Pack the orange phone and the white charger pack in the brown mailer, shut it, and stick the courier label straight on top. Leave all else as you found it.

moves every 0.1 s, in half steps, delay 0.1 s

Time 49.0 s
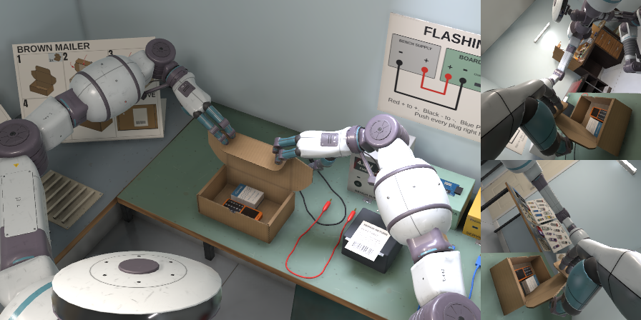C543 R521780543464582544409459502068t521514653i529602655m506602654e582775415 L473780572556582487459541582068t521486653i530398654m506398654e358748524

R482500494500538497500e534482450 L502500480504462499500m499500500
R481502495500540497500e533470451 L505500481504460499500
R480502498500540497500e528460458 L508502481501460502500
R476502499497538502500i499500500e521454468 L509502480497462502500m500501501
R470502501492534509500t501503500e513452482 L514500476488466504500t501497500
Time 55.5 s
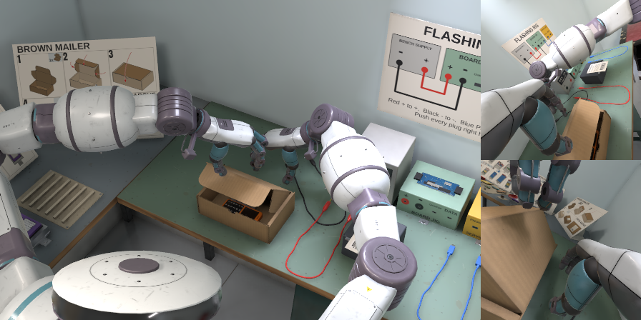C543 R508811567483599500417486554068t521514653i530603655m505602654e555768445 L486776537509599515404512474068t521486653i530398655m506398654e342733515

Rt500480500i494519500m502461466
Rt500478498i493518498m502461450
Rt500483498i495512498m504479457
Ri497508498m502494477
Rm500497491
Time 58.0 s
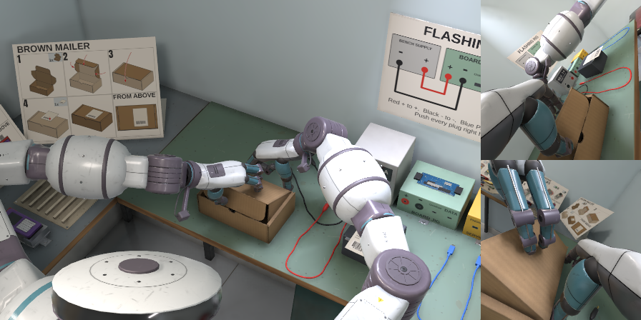C543 R503815560483599500417486554086t521486652i522631652m509554593e561771440 L485800536522591534407530478071t522488653i530396655m506398654e334746513

L502512506466500522500i500501500e537472517
L501512502465500523500t499493500i500504500m500502500
Rt501500499 L500514500465500523500
L499514498465500523500t500494500i500505500m500502500
Rt500499500i501499500 L499512498465502523500t500497500
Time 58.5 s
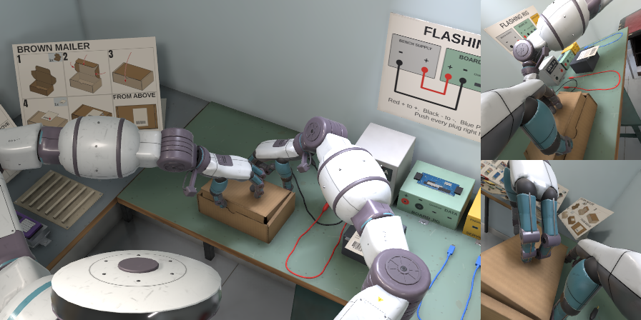C543 R503815560483599500417486554085t522487651i522631652m509554593e561771440 L484803535506599508404508472066t522483653i529396654m506399654e343740517

Rt499500501 L499512498465502523500t499500500
Rt499500501i500499501 L500508500475500517500t499505500i501500500m500498500
L500506500
Lt500504500i500498500m500497501
Lm500497502
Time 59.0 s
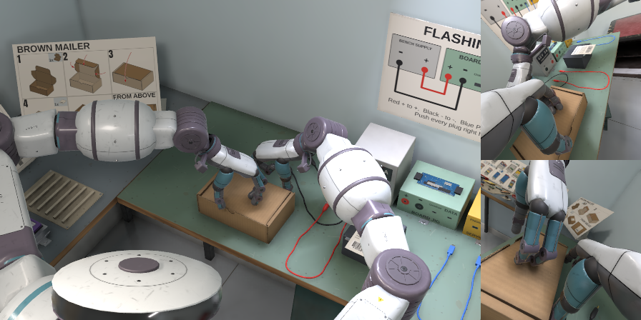C543 R503815560483599500417486554085t521486652i522630652m509554593e561771440 L484804534493599489404491473066t521485653i530398654m506399653e349737519

Lm500497502
hold
Lm501497502
hold
Ri499500500 Lm501496502
hold
Ri500499500
Ri500499500 Lm500495502
hold
Ri500501500
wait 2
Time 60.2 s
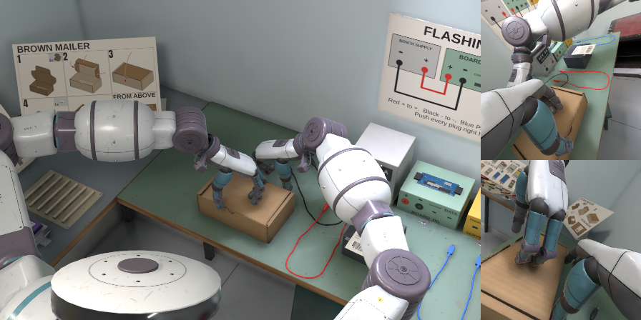C543 R503814560483599500417486554085t521486652i521630652m509554593e561771440 L484804534494599489404491473068t521486653i530398654m506399654e349737519

Lm500495502
Lm501494502
hold
hold
hold
hold
Lm500493502
hold
hold
hold
hold
Lm500493501
Lm500492501
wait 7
R527474496t500507501i500491502 L497490505498502501500e497506500
R553448486500498497500t500511501i500487502e524468486 L488472514498504501500
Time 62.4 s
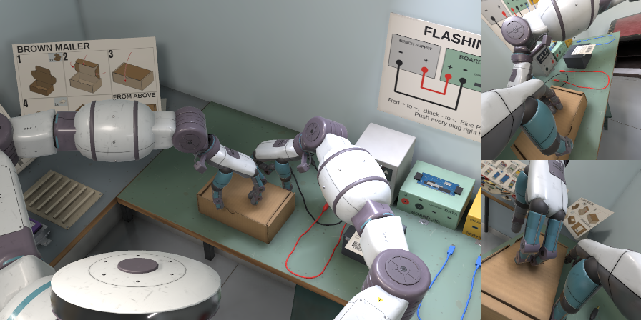C543 R504813559484599500417486554082t521488652i521628653m509554593e562770440 L483803534493599489404491473070t521486653i530398654m506394655e348737519

R565434469504492492500t500512501i500486501e538456470 L478466530500508503500m500497501
R553440450507486487500t500511500i500489500e543458461 L472472542502512503500m500505499
R541458442511480481500t500511500i500490500e545466457 L469482551502516503500m500506499
R530478441513476477500t500511500i500489500e542470456 L468486553503518500500m500505499
R524492443513474474500t500511500i500489500 L467488555503518500500
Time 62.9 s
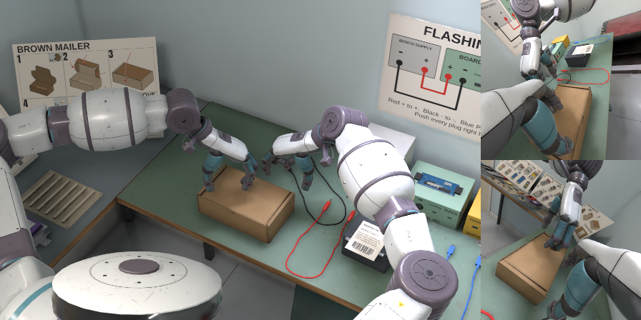C543 R517800548496600507409494542053t521507653i521607654m509554593e573761430 L476797545491599491402490484069t521486653i530398654m506396655e346738518

R519496447513472472500t500511500i500489500 L467488555504516502500m500501500
R519496449514472473500t500511500i500489500 L468488553502516503500
R517498451513474474500t500510500i501489500 L468486553502516503500
R518502452513474474500t500509500i501489500 L468488553504516502500
R518502452513474474500t500509500i501489500e525478464 L471488551504514502500
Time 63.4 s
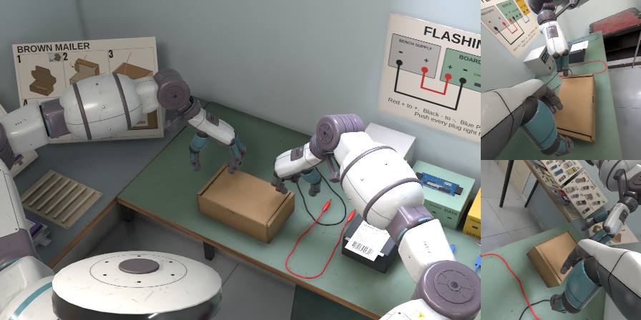C543 R523800535517596521403513520029t521523653i522590655m509554593e581756420 L468793559489599496401489499068t521486653i530398654m506397655e345739518

R518502452513474474500t500509500i500496500 L481494533502510503500
R517502454513474474500t500510500i500496500 L492496512501504502500
R517504454514474473500t501503499i501495499m500500499
R518504452514474473500t501512497i502483496m500500496 L502500499
R517504454513474474500t500501500i500499500m499500500e524484456
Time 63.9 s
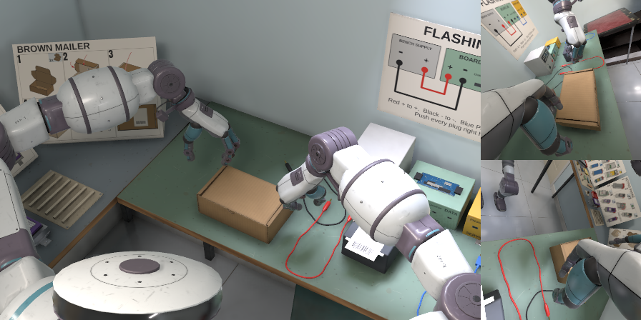C543 R528800524533586540406535500011t522534652i524578653m509554592e587752409 L465792563488599497401488503068t521486653i530398654m506397655e346739518

R519506454513474474500t500501500i500501500m500500501e520482458
R519506454513474474500t501508499i501495499m500500499
R519506454513474474500t500499501i500504501m500500501
R519504454513474474500t500503500i500498500m500500499 L500500500
R519506454514474473500t499494501i499507502m500500502
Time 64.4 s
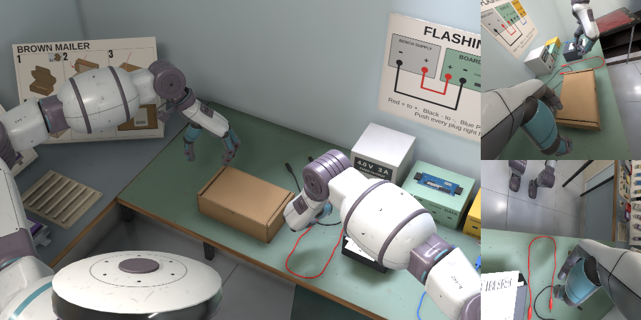C543 R533801513540571558419557485007t522538653i524577654m508554592e593750396 L465793563488599497401488503068t521486653i530398654m506397655e346739518

R519506454514476473500i499504501
R521506455514476476500
R521506455514474476500e518492442
R522508454513474474500e518496439
R522506454514474473500e515498439
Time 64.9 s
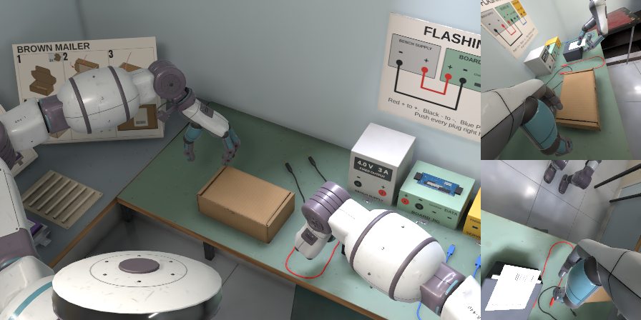C543 R539802502539553575439576478012t521535653i523581655m509554593e598749381 L465793563488599497401488503068t521486653i530398654m506397655e346739518

R522506454514474473500e518506432
R522504454514474473500
R522506454513476474500
R524506456516476475500
R524506456516474475500
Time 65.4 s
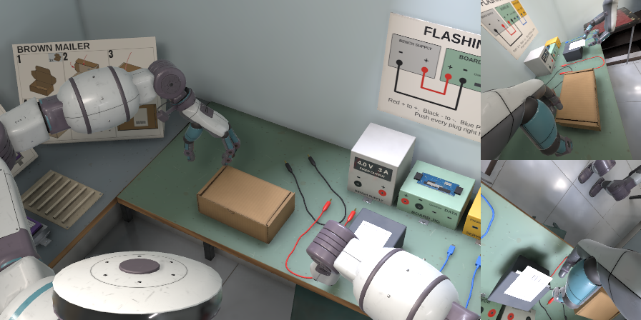C543 R545802489529532590468592478012t521535653i523581655m509554593e602752363 L465793563488599497401488503068t521486653i530398654m506397655e346739518

R525508457514474473500
R526512462513476474500
R525524480511482481500
R524536498508488488500
R516528508
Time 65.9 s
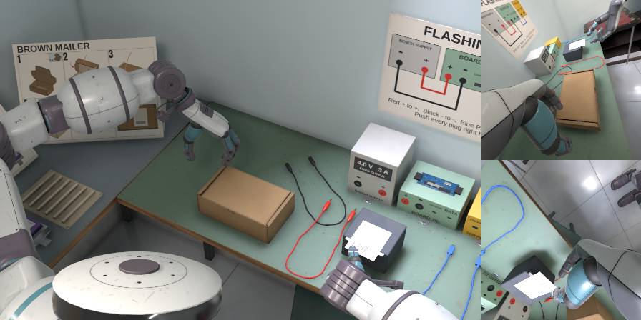C543 R550806484518519596487598483012t521535653i523581655m509554593e602757347 L465792563488599498401488503068t521486653i530398654m506397655e346739518

hold
hold
hold
hold
hold
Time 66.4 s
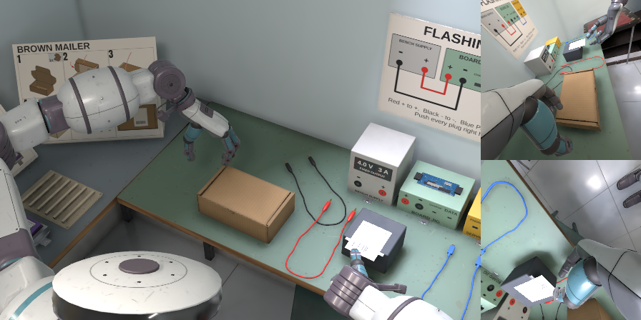C543 R551808484517519597487598483012t521535653i523581655m509554593e602758346 L465793563488599498401488503068t521486653i530398654m506397655e346739518

R500498500 L500498500
L500498497
hold
hold
hold
R507502509
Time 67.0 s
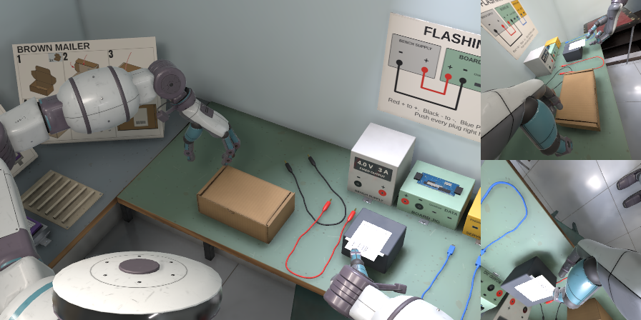C543 R551808484517519597487598483012t521535653i523581655m509554593e602758346 L465792563488599498401488503068t521486653i530398654m506397655e346739518

R514502517e499492511
R516502523
R514500524500498500500
R516502523
R516502520
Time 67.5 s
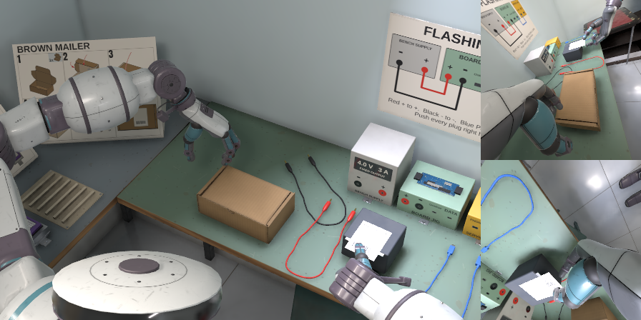C543 R554808490517519597488598483012t521535653i523581655m509554593e602757349 L465792563488599498401488503068t521486653i530398654m506397655e346739518

R511502514
hold
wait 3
Rt500501500i500499500
Rt500504500i500495500
hold
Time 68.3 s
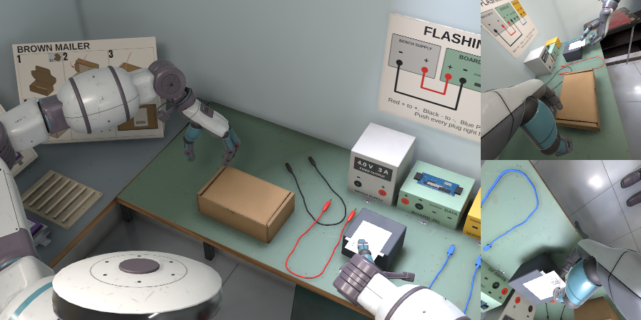C543 R556808491517519597488598483012t521535653i523581655m509554593e602757350 L465792563488599498401488503068t521486653i530398654m506397655e346739518

Rt500504500i501495500
Rt500503500i501495500
Rt500503500i501495500
Rt500503500i500495500
Rt500503500i500495500
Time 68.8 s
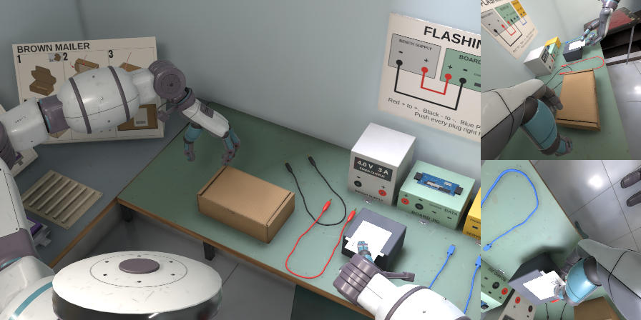C543 R556808491517519597488598483002t522541653i524572655m508554593e602757350 L465792563488599498401488503068t521486653i530398654m506397655e346739518

Rt500503500i501495500
Rt500503500i501495500
Rt500503500i501496500
Rt500503501i500497500
R499496498t500503501
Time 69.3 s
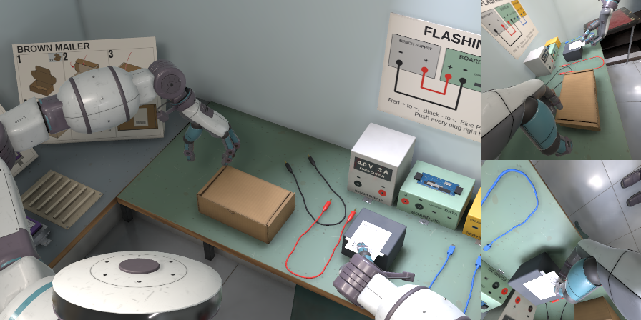C543 R556808491517519597488598483000t522545653i525566655m508554593e602757350 L465792563488599498401488503068t521486653i530398654m506397655e346739518

R498478497t500504500
R493458495t499502499i500497499
R483446501498500501500t500506498i501493498m500500498
R469446512495500504500t500509497i502489497m500499496
R447460532492500506500t501512496i502489496e497468567 L498500501
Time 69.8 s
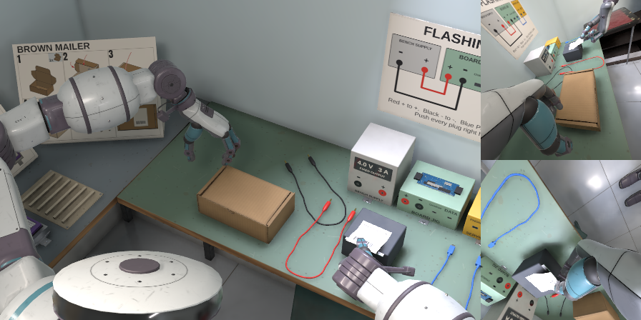C543 R552798492517520597486597482000t521547653i525563655m509554591e602753352 L465792563488599498401488503068t521486653i530398654m506397655e346739518

R429478549490502510500m500500496e492470596
R421490558492502512500m500500496e485474609
R421490558492502512500m500500496
R422490557490500513500m500500496
R421490555490500513500
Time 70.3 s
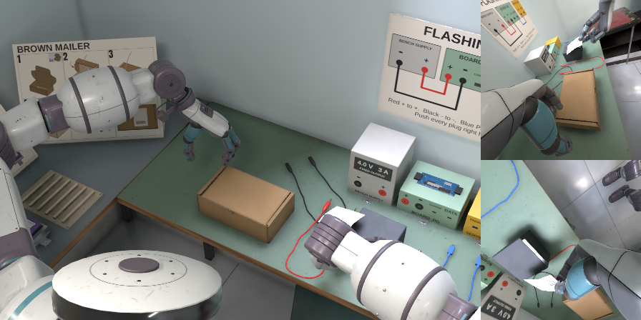C543 R535795504516528595478594475000t521548653i526563655m509554586e599746378 L465792563488599497401488503068t521486653i530398654m506397655e346739518

R421490558489500512500m500500496
R421490558489502512500e465482597
R421490558492502512500m500500497e459482594
R421490555492500512500t502511497m500501498e459488586
R421490555490500513500e456492583
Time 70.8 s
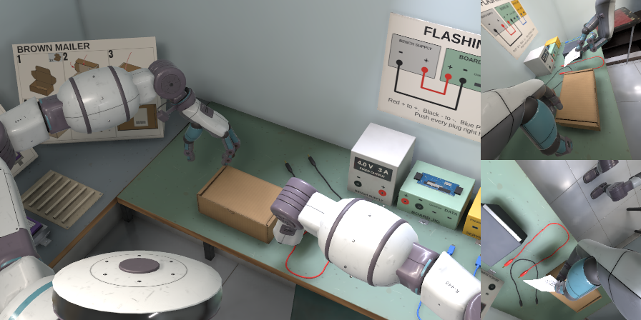C543 R515793519513539591467589467000t521548653i526563655m509554581e589743403 L465792563488599498401488503068t521486653i530398654m506397655e346739518

R422490557490500513500m500502498 Le501504502
R421492558492500512500
R421494558492500512500
R421490558492502512500e443500576
R429490552492502512500e447498565
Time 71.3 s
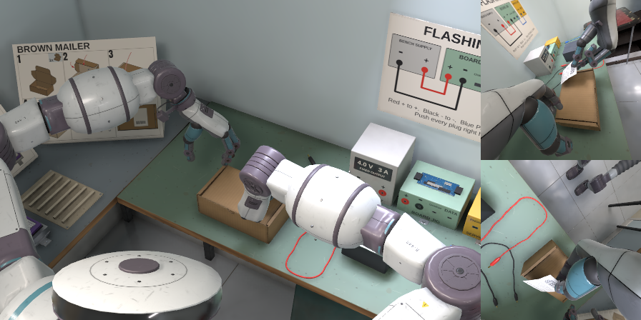C543 R494791534509548587458581460000t522548653i526563655m509556578e576743424 L465792563488599498401488503068t521486653i530398654m506397655e346739518

R452492533496500508500e466500540
Re487498513
hold
hold
hold
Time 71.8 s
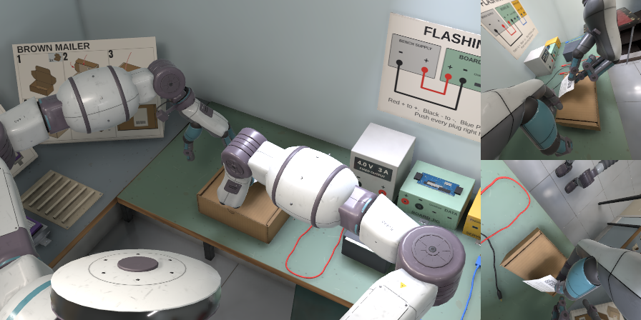C543 R486790539507551586454578458000t522548653i526563655m509556578e571742429 L465792563488599498401488503068t521486653i530398654m506397655e346739518

hold
R498500501
hold
hold
hold
hold
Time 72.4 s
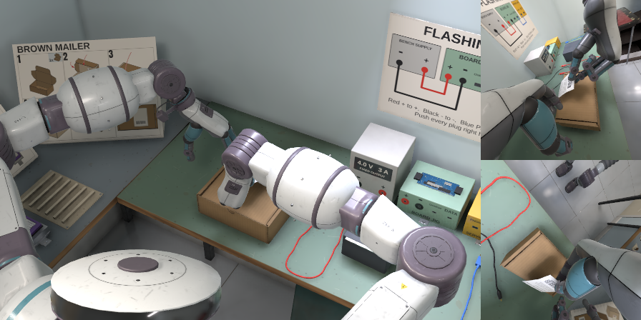C543 R486790539507550586454578458000t521548653i526563655m509556578e571742429 L465792563488599498401488503068t521486653i530398654m506397655e345739518

R501504504489498509500 L520510484
R499508506479498519500 L538520467
R498518501479498519500 L549526459
R496528495487498513500 L550526460
R493530491492500506500 L544526462
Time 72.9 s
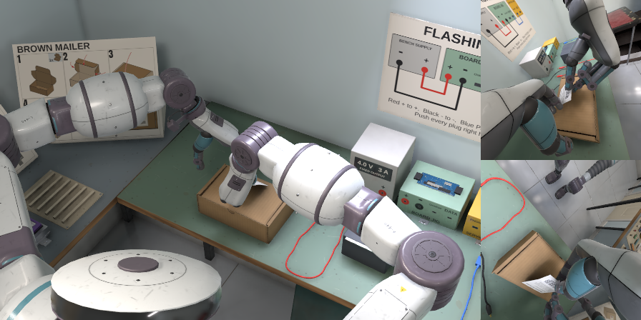C543 R485794539499561579446567448000t521548653i526563655m509556578e571748431 L474797556488599497401488503068t521486653i530398654m506397655e350738520

R494528489494500505500 L538524464500500500500
R495526491495500504500e502510499 L526524469e515506506
R497524492495500504500 L517524476e509510505
R496516495t503511496i501490496 L507522487
L501522494
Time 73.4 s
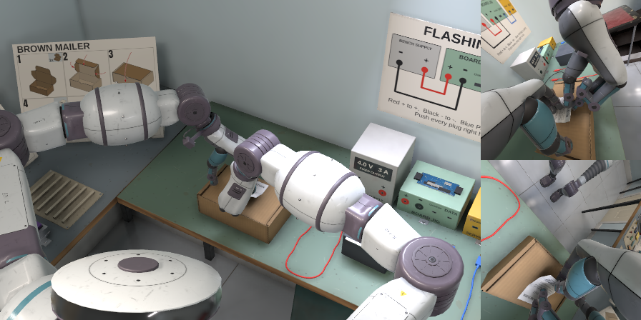C543 R484800537498564577444562446000t522548653i525563655m509556578e571751430 L481803549488599498401488502068t521486653i529398654m506397655e353739521

L497524500
L494528502
L494528502
Li501497501
Li501496501
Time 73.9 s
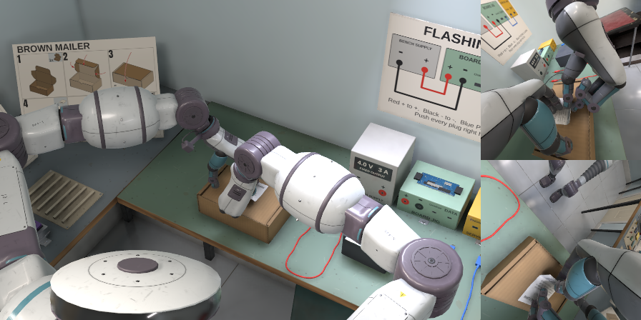C543 R484801537498564576444562446000t522548653i525564655m509556578e571752431 L481804549491600498400491503067t521486653i530400654m506398654e352740521

hold
Rt501508498i501492498 Li500495502
R500492500t500503499i500497499 L494522502
Rt500499500i500500499 Li500494501
R500492500i500500499 L496520501
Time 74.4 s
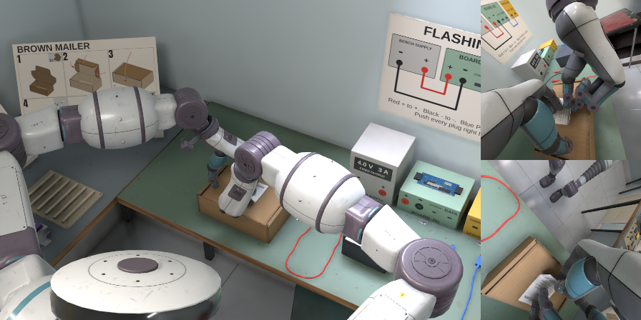C543 R484801537498564576444562446000t522548653i525566655m509556578e572752431 L481803549491600497400491503067t521486653i530400655m506398654e352740521

R499492498t500498500 Li500493500
R498492497t500498500i500499499
R496494495t500496500i500500499 Li501493500
R495494494t500493500i499506499m500498503 Lm499500501
R495494494t499495500i499507499m500499505 Li501492500
